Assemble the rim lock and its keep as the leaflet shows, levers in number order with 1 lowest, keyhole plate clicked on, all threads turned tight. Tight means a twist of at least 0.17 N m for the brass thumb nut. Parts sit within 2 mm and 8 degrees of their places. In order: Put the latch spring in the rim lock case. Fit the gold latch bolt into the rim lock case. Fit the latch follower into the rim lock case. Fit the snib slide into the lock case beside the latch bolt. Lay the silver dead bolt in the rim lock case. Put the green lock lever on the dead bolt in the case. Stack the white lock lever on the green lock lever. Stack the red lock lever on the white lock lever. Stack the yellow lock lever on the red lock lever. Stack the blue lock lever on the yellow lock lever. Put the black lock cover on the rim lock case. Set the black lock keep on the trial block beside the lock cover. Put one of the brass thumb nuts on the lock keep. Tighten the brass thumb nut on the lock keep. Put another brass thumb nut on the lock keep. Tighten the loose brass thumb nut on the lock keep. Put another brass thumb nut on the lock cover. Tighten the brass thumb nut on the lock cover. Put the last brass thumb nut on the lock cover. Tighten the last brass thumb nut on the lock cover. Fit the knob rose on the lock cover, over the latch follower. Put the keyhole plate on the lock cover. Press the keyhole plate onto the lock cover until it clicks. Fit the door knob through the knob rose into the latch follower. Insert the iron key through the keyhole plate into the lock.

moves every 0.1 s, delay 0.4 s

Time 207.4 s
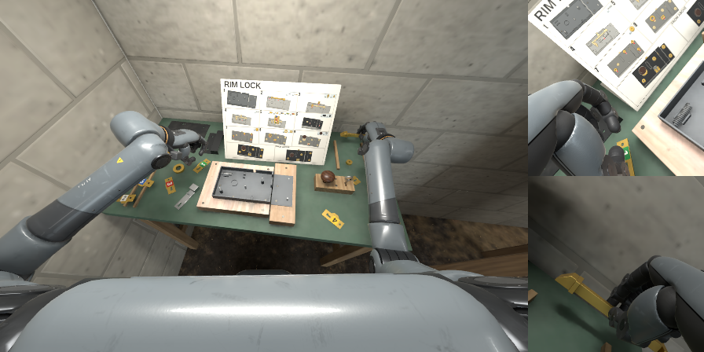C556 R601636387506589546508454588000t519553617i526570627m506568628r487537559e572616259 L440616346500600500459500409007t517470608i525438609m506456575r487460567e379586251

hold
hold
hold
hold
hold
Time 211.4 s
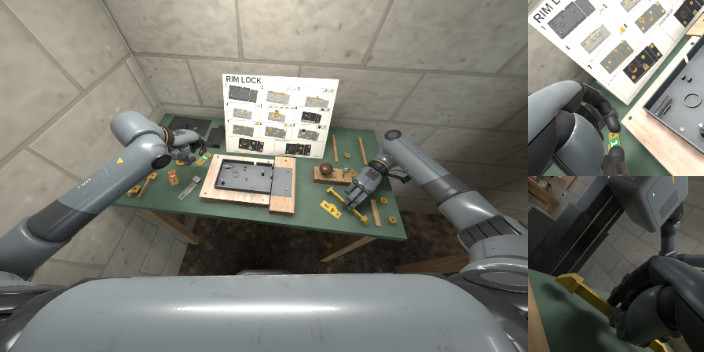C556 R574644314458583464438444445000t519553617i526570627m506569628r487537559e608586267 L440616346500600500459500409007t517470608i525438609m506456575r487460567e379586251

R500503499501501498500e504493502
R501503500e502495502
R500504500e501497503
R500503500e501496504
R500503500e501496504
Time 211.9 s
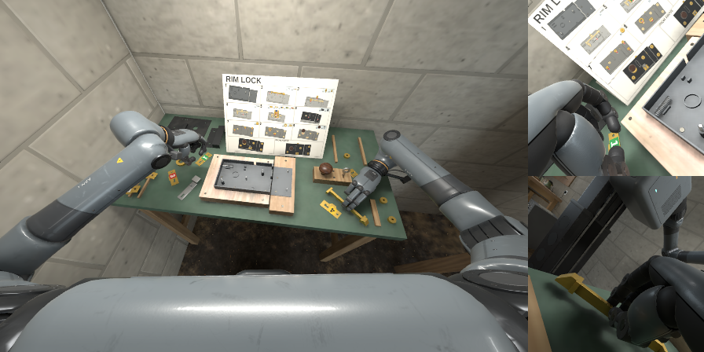C556 R574645314460585464436447444000t519553617i526570627m506568628r487537559e609586267 L440616346500600500459500409007t517470608i525438609m506456575r487460567e379586252

R500503500e500497504
R500504500e499499503
R500504499
R500499500 L500500500
hold
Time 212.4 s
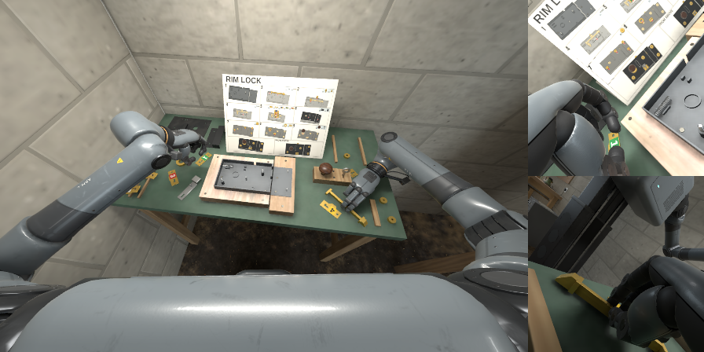C556 R574647314461585465436447445000t519553617i526570627m506568628r487537559e609583269 L440616346500600500459500409007t517470608i525438609m506456575r487460567e379586252

hold
hold
hold
hold
hold
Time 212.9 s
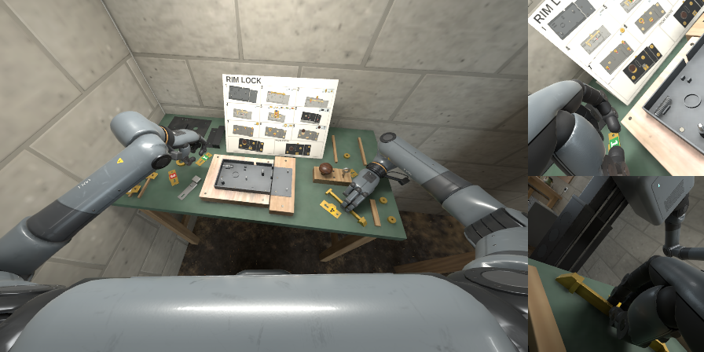C556 R574648315460585465435447445000t519553617i526571627m506569628r487537559e609583269 L440616347500600500459500409007t517470608i525438609m506456575r487460567e379586252

Lt500503504i500495506m500500504
Lt499514512i501482514m500496521
Lt499527515i503467515m500475541
Lt500532510i503467507m500451541
Lt501528502i502476499m500444525
Li501489498m500465507
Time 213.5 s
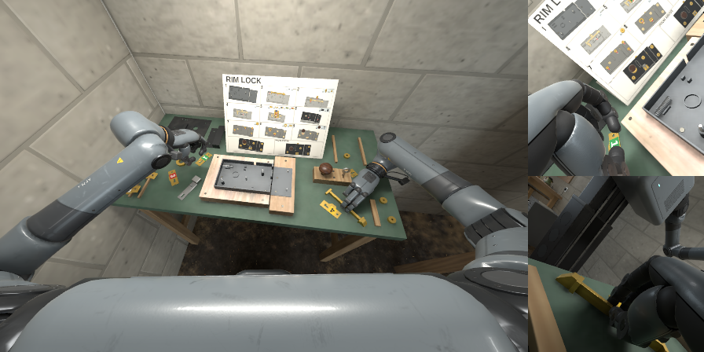C556 R574648315460585465435447445000t519553617i526571627m506569628r487537559e609583269 L440616347500600500459500409008t517471609i525436611m506456576r487460567e379586252

Lt500508498m500482500
hold
Lt500492501i500505501m500507500r500503495
R500499499 Lt499476503i500503501m500516501r500502494
Lt499464503i499509503m500516501r500502494
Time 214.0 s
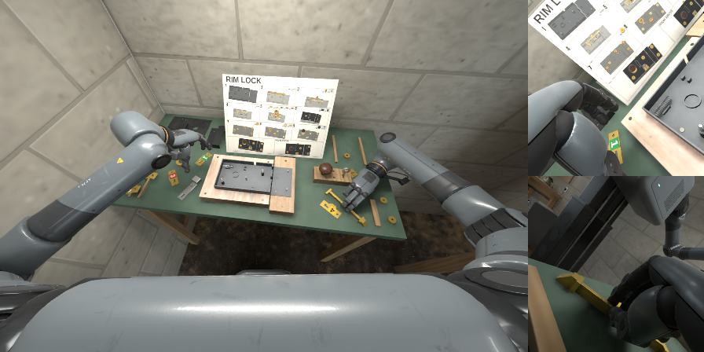C556 R574648315460585465435447445000t519553617i526571627m506569628r487537559e609583269 L440616347500600500459500409096t517510623i529394623m506400625r487460567e379586252

Lt499465500i499510502m500515500
Lt502469497i499507501m500512499
Lt503474495i500503500
Li500505500
Li499506500
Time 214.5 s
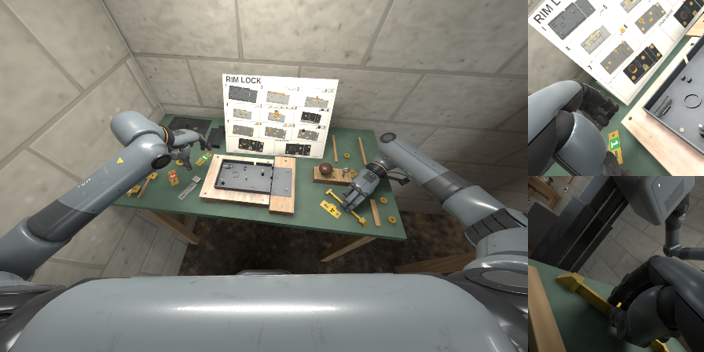C556 R574648314460585465435447445000t519553617i526571627m506569628r487537559e610583269 L440616347500600500459500409079t516496624i529397624m506406625r487462562e379586252

Li499506500
Li500505500
Li500505499
Li500504499
Li500504499
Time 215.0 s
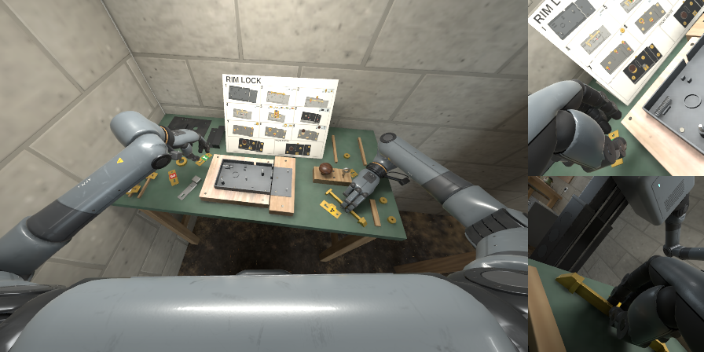C556 R574648314460585465435447445000t519553617i526571627m506569628r487537559e610583269 L440616347500600500459500409022t518453620i527411626m506420624r487462560e379586252

R499500500t501500501i499494499m500493498 L502500499i500503499
Rt501500500i500498499m500497499 L514502496502502499500
R500500500t500500499i500501500m500501500 L530504492503504499500
Rt499500499i500502500m500502500 L543505488504504498500
Rt499499500i500502500m500502500 L549506487505505498500
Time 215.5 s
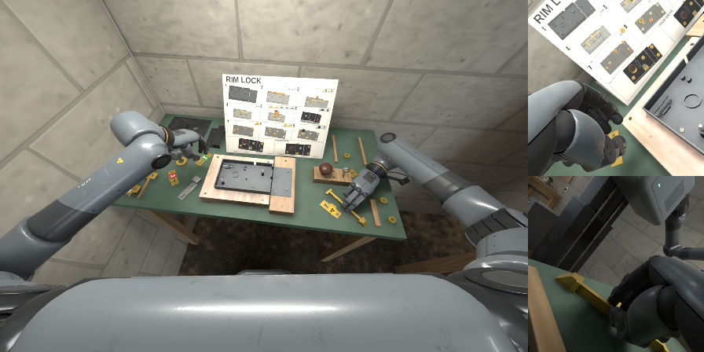C556 R574648314460585465435447445000t519553617i526571627m506569628r487537559e610583269 L440616347500600500459500409017t519452620i527419625m506420624r487462560e379586252

Rt500498500i500502500m500502500 L552507486505506497500
Rt499492502i500503500m500504499r500500501 L552507486505506497500
Rt499481504i500503498m500504497r500501504 L551507486505506497500
Rt498477505i500499498m500500497 L551507486505506497500
Rt498473506i500497499m500498498r500502504 L552507486505506497500
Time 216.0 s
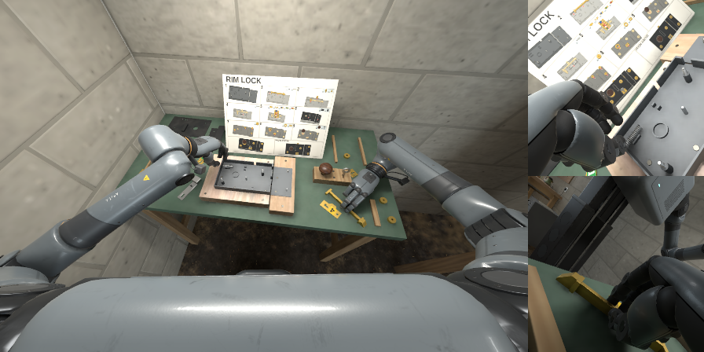C556 R574648314460585465436447445005t519551617i526573627m506571629r487537559e609583269 L460619341503600507452508412016t519452620i527420624m506420624r487462560e384592254

R501501500t497470506i500496499m500497499r500502504 L553507487505506497500
R502494500t497468506 L552508487504506496500
R502486501t497466505 L552508488504506496500
R501477508504506495500t497470503i500499500m500499500 L552507488504506496500
R498470517508512490500t498479501 L552507487504506496500
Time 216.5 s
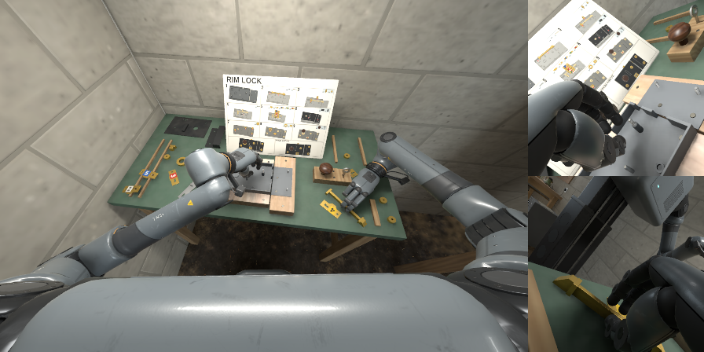C556 R574647315460585465436447445015t519541618i526573625m506572625r487539564e610583270 L489622334510598516444519419016t519452620i527420624m506420624r487462560e397604259

R495465527510517486500t500503500 L551507485505506496500
R493465535510519483500t501516500 L550506485505506496500e530509505
R492466541510520482500t501517499 L550507486504506496500e530507506
R491468543509520482500t501511499 L550508488504506496500e532506504
R492473538506518484500 L551507488504506495500e533506502
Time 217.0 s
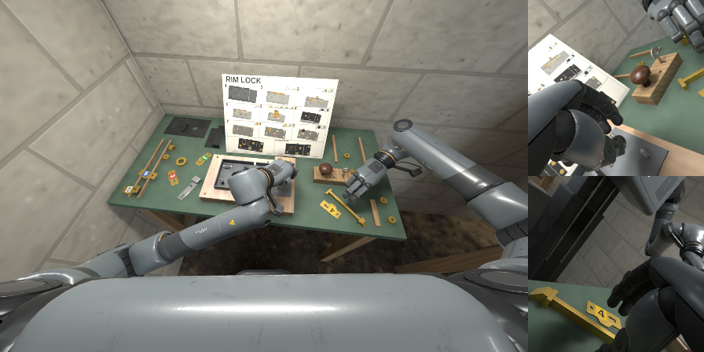C556 R573635320467591477424459449050t516504624i526570624m506570625r487540567e614576265 L517626327518596522437528428016t519452620i527420624m506420624r487462560e413613261

R494479530504515486500t500502500 L551507487504506495500e533504501
R497488517503509492500 L550507486504505495500e533503500
R499495505 L548507487504505496500e532501499
R500500500500500500500 L542506489503505496500
L534505492502504496500
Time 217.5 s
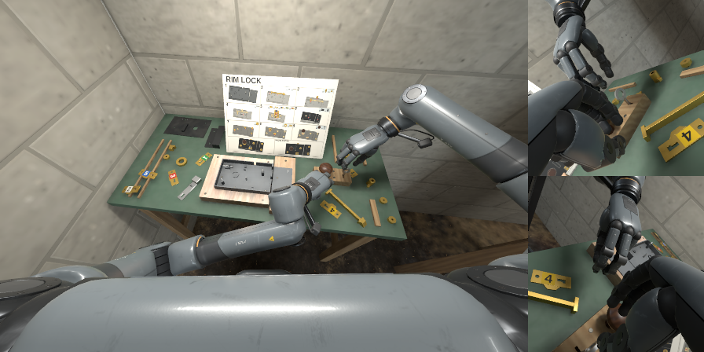C556 R570619341495600498403495477031t517523623i526570624m506570625r487540567e618564267 L546629319528592527432539438016t519452620i527420624m506420624r487462560e431617264

L519503496
L505501498500501499500
hold
hold
hold
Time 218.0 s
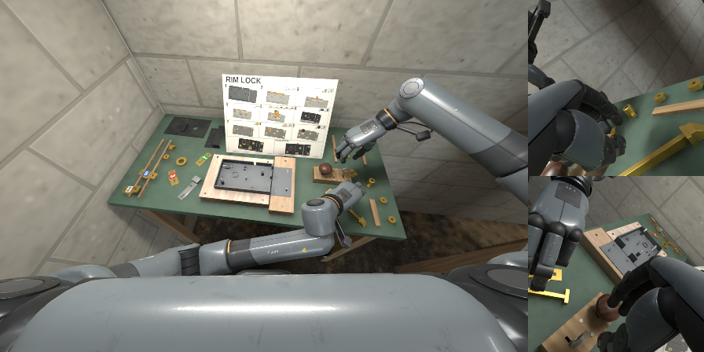C556 R569618344500600500402500481031t517523624i526570624m506570625r487540567e617563269 L569632313536588529430547446016t519452620i527420624m506420624r487462560e447617263

hold
L498510497500501500500
L497521493500502500500
L497525494
L499525497
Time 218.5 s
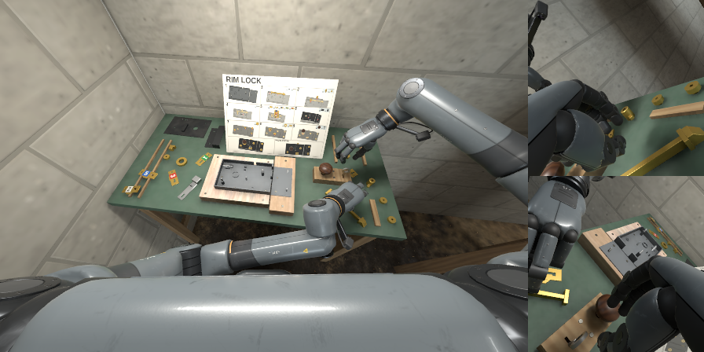C556 R569618344500600500402500481031t517523624i526570624m506570625r487540567e618563269 L569632313537588529430547446016t519452620i527420624m506420624r487462560e449617263

L500520500
L500514500
L499507500
hold
Lt500503502
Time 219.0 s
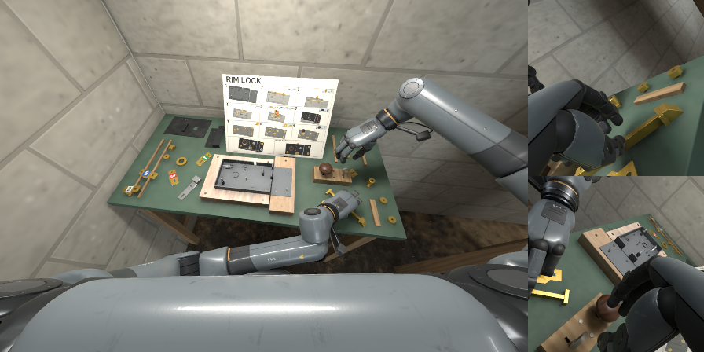C556 R570618344500600500402500481031t517523624i526570624m506570625r487540567e618563269 L569643311537588529429547448016t519452620i527420624m506420624r487462560e448619259

Lt501505502
Lt501503501i499507500m500508500
Lt503497499i499507502m500508502
Lt503494497i499507501m500509501
Lt503492496i499509500m500509500
Lt501492496i499512499m500510500
Lt499492495i499512498m500511499
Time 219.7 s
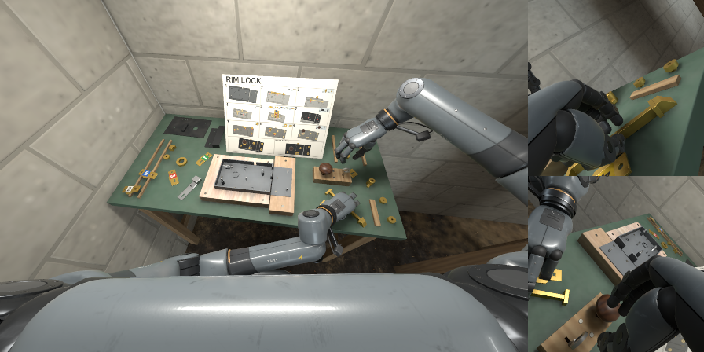C556 R570618344500600500402500481031t517523624i526570624m506570625r487540567e618563269 L569646311538588529429547448012t519450619i526422625m506422624r487462560e448619258

Lt498491495i499513498m500511498
Lt498490494
Lt498488493
L500501500t499486492
hold
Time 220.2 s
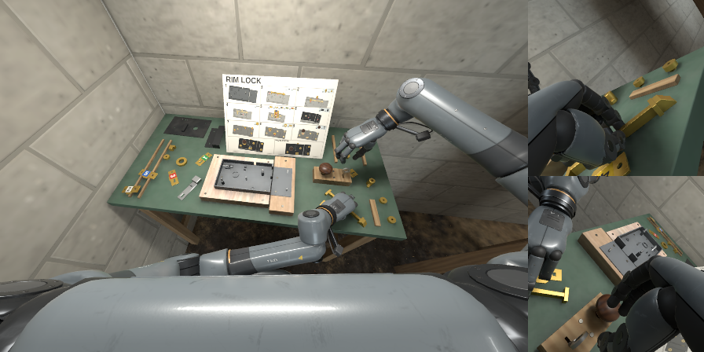C556 R570618344500600500402500481031t517523624i526570624m506570625r487540567e618563269 L569646311537588529429547448001t521448618i526430626m506431627r487462560e448619258

hold
L500496501
L500492501
L500489500
L500488500501499500500
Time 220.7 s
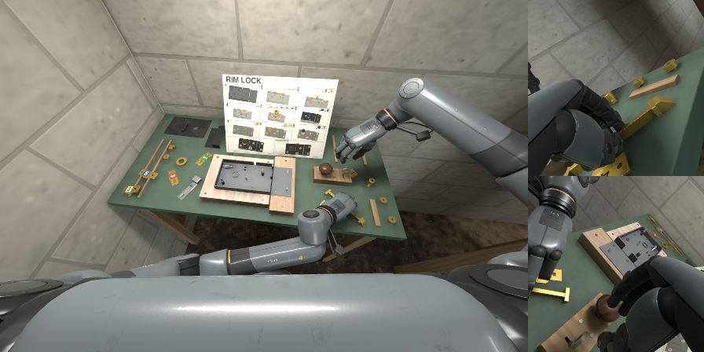C556 R570618344500600500402500481031t517523624i526570624m506570625r487540567e618563269 L569646311537588529429547448000t519448618i525431626m506432628r487462560e448619258

L500477499500497499500e502499503
L500465499499494499500e505499503
L497456501499492500500
L492453504499491500500e506497508
L481457508500490499500e496495514
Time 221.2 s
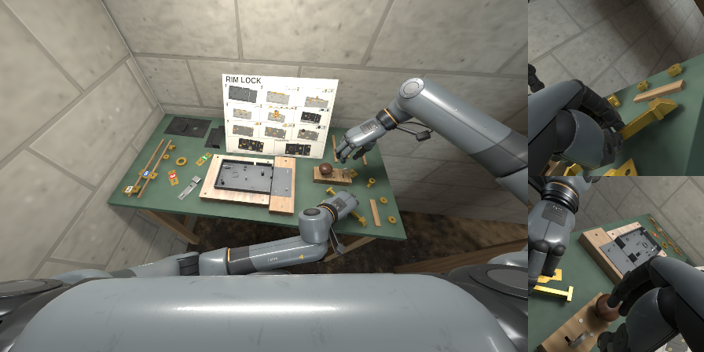C556 R569618344500600500402500481031t517523624i526570624m506570625r487540567e618563268 L568642311537588529429547447000t518448618i525431626m506431628r487462560e447619259

L470465513500490499500e489498509
L461478517499490499500e483502499
L456489519499490499500e478503494
L454496520499490499500e473502494
L453499520499490500500e470500497
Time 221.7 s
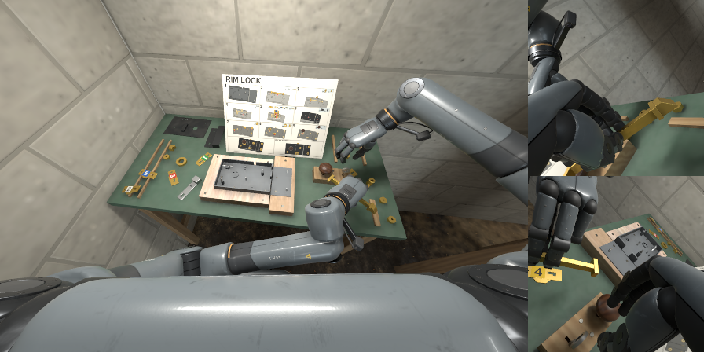C556 R569618344500600500402500481031t517523624i526570624m506570625r487540567e617563269 L564621313534588533439547437000t518448618i525431626m506431628r487462560e448618263

L453500520499490500500e471499496
L453500521499490499500e473499492
L453499521499490499500e475499489
L454499520500489499500e477498489
L454499519500489499500
